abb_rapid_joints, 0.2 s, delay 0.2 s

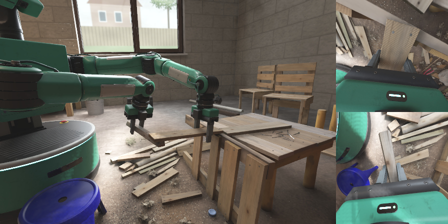R joints 81 -11 -92 69 -80 86 107, 473 218 295, -31 5 -95, 45 89 -10, 27. L joints 93 30 -113 56 -72 75 -98, 751 299 282, -5 -6 -100, 86 -51 -2, 61. Torso joints 23. Camera 955 -323 540, -49 84 -23, 87 49 -4
T_ROB_R: MoveAbsJ [81.2,-11.0,-92.5,68.9,-79.8,86.4,106.7], vmax, fine, tool0;
T_ROB_R: g_MoveTo 26.7;
T_ROB_L: MoveAbsJ [92.7,30.2,-112.7,56.2,-71.6,75.1,-97.9], vmax, fine, tool0;
T_ROB_L: g_MoveTo 61.4;
Set_torso [23.4];

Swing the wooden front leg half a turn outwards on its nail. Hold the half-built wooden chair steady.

T_ROB_R: MoveAbsJ [81.1,-15.4,-92.6,60.2,-81.1,83.0,116.3], vmax, fine, tool0;
T_ROB_R: g_MoveTo 0.1;
T_ROB_L: MoveAbsJ [93.0,30.5,-112.8,57.2,-71.6,74.8,-95.9], vmax, fine, tool0;
T_ROB_L: g_MoveTo 49.7;
